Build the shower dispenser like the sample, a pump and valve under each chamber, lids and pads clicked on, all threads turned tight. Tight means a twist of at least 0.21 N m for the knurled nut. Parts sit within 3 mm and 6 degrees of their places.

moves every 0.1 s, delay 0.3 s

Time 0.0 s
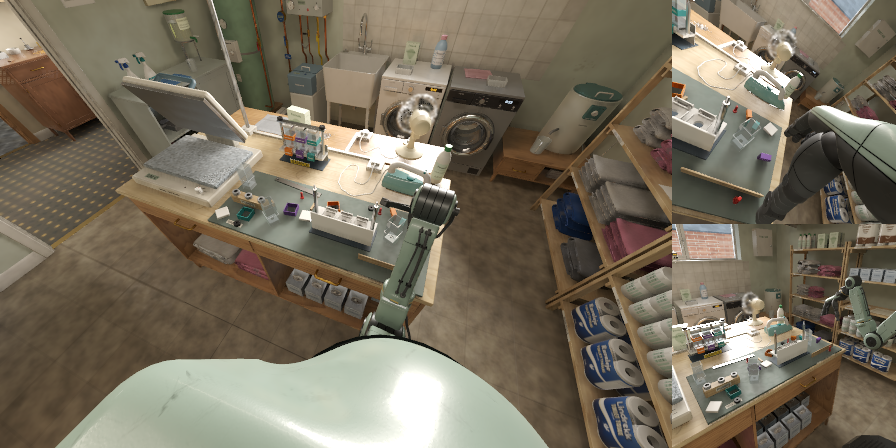C551 R560642358500600500552500585115t519487648i527625649m505626650r484626645e528656285

hold
Rm500498500
Ri497500500m500477498r500488501
Ri495500500m501448482r500451492
Ri493500499m502436455r502430465
Rm502455450r503442438
Rm502481466r503474446
Rm501496487
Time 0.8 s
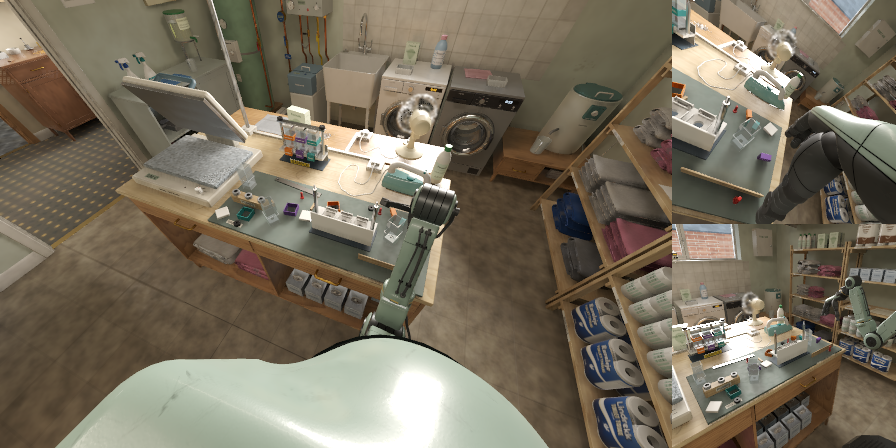C551 R560642358500600500552500585098t519487648i523624649m506584639r483590642e528656285

Rm500499493r500500491
Rm500500494r500500498
B504500500
B515500500
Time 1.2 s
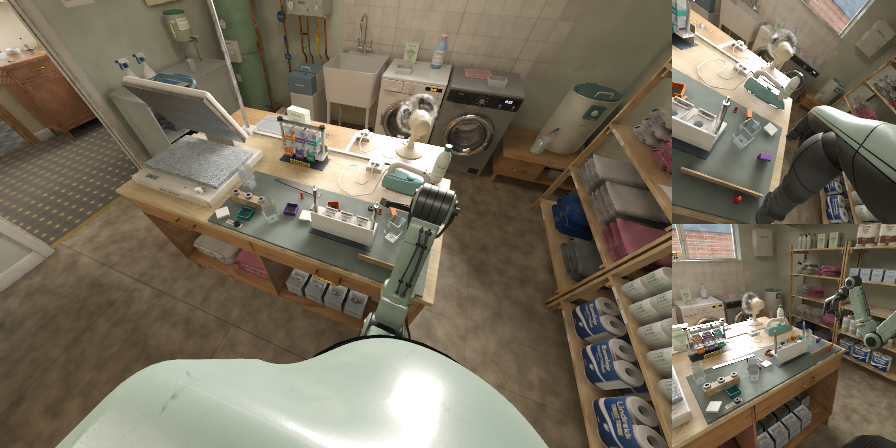C551 R560642358500600500552500585081t520487647i520621650m508553595r486548581e528656285

B529500500
B541500500
B547500501
B548500501
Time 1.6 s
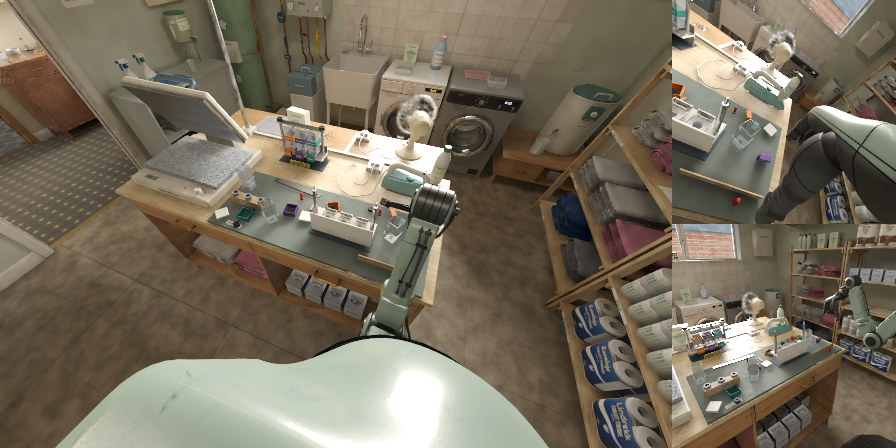C551 R560642359500600501552499585081t520487647i520621650m508553590r486548580e529656287

B544500501
B536500500
B523500500
hold
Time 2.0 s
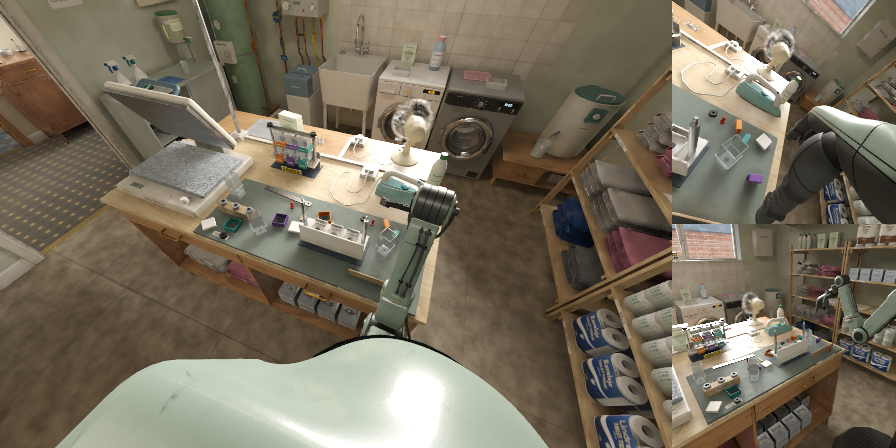C551 R560643358500600500552500585081t520487647i520621650m508553590r486548580e529656287

hold
hold
hold
hold
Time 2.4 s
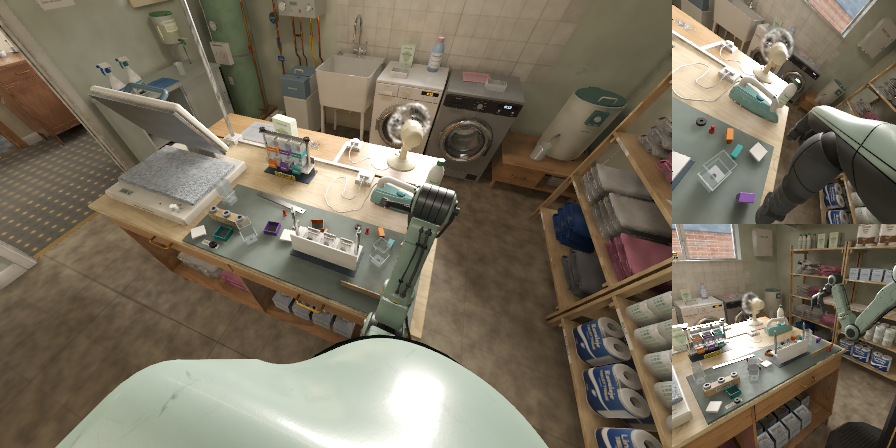C551 R560643358500600500552501585081t520487647i520621650m508553590r486548580e527655284

R501503504i500501500
R498506508500497500500t500503501i500497500
R495511513500494500500t500507501i500493500
R494517520500491500500t500510501i500491500
